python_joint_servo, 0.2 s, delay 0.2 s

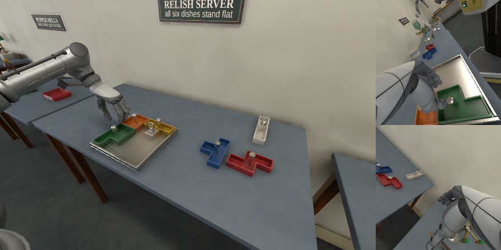R joints -1 94 50 116 -82 100 -151, 377 -416 298, 0 0 -100, 100 0 0, 104, tips 9 -10 133, 25 112 135, 7 113 135, -11 113 131. L joints 59 82 -44 85 128 -90 -69, 583 454 109, -2 -1 -100, 0 100 -1, 39, tips 14 -23 134, 25 -78 136, 7 -78 136, -11 -79 131. Torso joints 607. Base. Head 15 36. Camera 138 23 472, 78 21 -59, 26 -97 0
right.servo_j([-0.015, 1.636, 0.877, 2.023, -1.425, 1.739, -2.634])
right.gripper.move(0.104)
right.move_thumb(0.009, -0.010, 0.133)
right.move_index(0.025, 0.112, 0.135)
right.move_middle(0.007, 0.113, 0.135)
right.move_ring(-0.011, 0.113, 0.131)
left.servo_j([1.032, 1.424, -0.763, 1.475, 2.236, -1.573, -1.207])
left.gripper.move(0.039)
left.move_thumb(0.014, -0.023, 0.134)
left.move_index(0.025, -0.078, 0.136)
left.move_middle(0.007, -0.078, 0.136)
left.move_ring(-0.011, -0.079, 0.131)
torso.move(0.607)
base.move(0.000, 0.000, 0.000)
head.move(0.261, 0.630)

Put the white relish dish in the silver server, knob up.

right.servo_j([-0.014, 1.637, 0.877, 2.021, -1.424, 1.740, -2.634])
left.servo_j([1.114, 1.350, -0.817, 1.620, 2.152, -1.386, -0.914])
left.move_middle(0.007, -0.079, 0.136)
